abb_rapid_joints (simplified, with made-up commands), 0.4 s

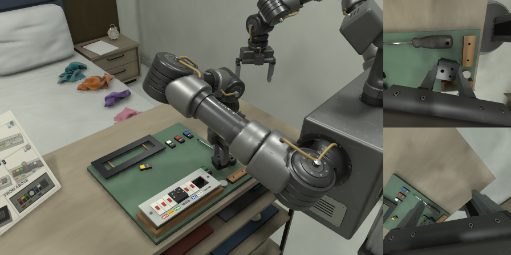R joints 136 19 -130 105 -57 37 -151, 511 -190 251, 0 0 -100, -62 -78 0, 110. L joints 109 10 -113 118 -64 8 86, 429 81 84, 0 0 -100, -94 33 0, 43. Torso joints 687. Base. Camera -124 779 848, 57 -58 -59, -71 -70 0
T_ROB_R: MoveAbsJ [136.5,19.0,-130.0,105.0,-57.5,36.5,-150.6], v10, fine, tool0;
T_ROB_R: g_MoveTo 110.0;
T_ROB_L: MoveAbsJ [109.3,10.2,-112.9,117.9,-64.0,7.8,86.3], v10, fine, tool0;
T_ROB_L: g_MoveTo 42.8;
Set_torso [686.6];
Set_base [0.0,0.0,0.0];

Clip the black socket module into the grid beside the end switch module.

T_ROB_R: MoveAbsJ [136.6,19.1,-129.9,104.9,-57.5,36.6,-150.6], v10, fine, tool0;
T_ROB_L: MoveAbsJ [117.5,22.9,-111.3,127.9,-67.0,14.0,93.4], v300, fine, tool0;
T_ROB_L: g_MoveTo 33.1;
Set_torso [685.5];
Set_base [-0.1,0.0,0.0];
